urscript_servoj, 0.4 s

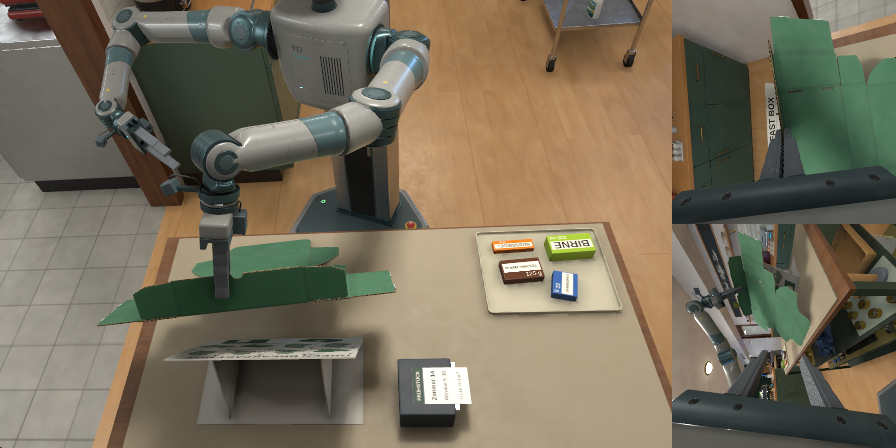R joints 24 86 -39 114 -11 47 2, 491 -303 168, 26 95 -16, -21 -11 -97, 60. L joints 108 14 -86 46 -99 87 -31, 874 166 332, 44 4 -90, -80 -45 -41, 2. Torso joints 659. Base. Camera 1229 644 1138, -54 -33 -77, -41 91 -10
servoj([0.4150, 1.5070, -0.6807, 1.9868, -0.1877, 0.8218, 0.0301]) # right
rq_move(135) # right
servoj([1.8858, 0.2422, -1.4973, 0.8055, -1.7296, 1.5166, -0.5439]) # left
rq_move(250) # left
set_torso([0.659])
set_base([0.000, 0.000, 0.0000])

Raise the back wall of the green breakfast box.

servoj([0.3226, 1.5831, -0.7161, 1.9293, 0.0891, 0.9097, -0.0788]) # right
servoj([1.9848, 0.3700, -1.5748, 1.1405, -1.8457, 1.6756, 0.0055]) # left
rq_move(255) # left
